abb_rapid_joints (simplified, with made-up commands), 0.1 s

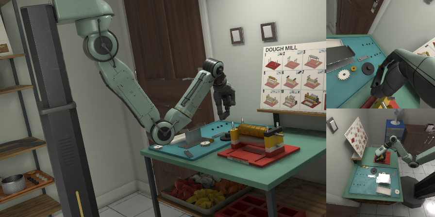R joints 1 19 115 25 -104 -30, 600 90 916, 0 1 -100, 74 67 1, 53, tips 19 7 149, 20 104 150, 8 54 76, -13 51 68. Torso joints 590. Base. Camera -165 -1314 1300, 31 93 -20, 92 -35 -16
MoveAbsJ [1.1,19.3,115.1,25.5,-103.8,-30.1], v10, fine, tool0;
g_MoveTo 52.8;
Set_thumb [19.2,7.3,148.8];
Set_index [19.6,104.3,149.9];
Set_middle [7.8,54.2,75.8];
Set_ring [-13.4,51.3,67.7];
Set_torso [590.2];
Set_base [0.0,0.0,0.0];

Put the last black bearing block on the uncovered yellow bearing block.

MoveAbsJ [4.8,20.0,118.8,20.4,-105.9,-22.2], v300, fine, tool0;
g_MoveTo 37.7;
Set_thumb [20.4,30.6,147.6];
Set_index [21.0,83.2,148.7];
Set_middle [7.8,53.8,76.0];
Set_ring [-13.3,50.5,68.1];
